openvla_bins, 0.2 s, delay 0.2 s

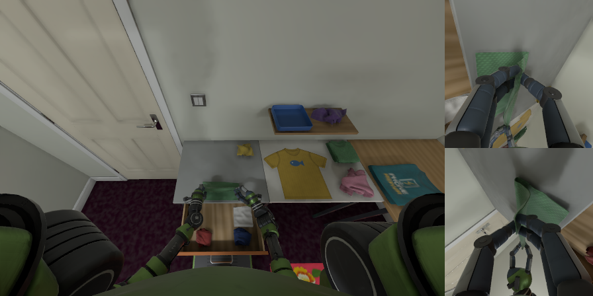R 91 260 907, -58 -20 79, -1 97 25, 0, tips 0 -6 146, 12 3 147, -12 3 147. L -116 256 911, 11 -7 99, -10 -99 -6, 0, tips 0 4 146, 12 -6 148, -12 -5 148. Base. Head 0 55. Camera 1760, 0 -57 -82

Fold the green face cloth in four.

129 127 129 128 128 128 0 128 128 128 128 128 128 128 128 128 128 128 128 128 128 128 0 128 128 128 128 128 128 128 128 128 128 128 128 128 128
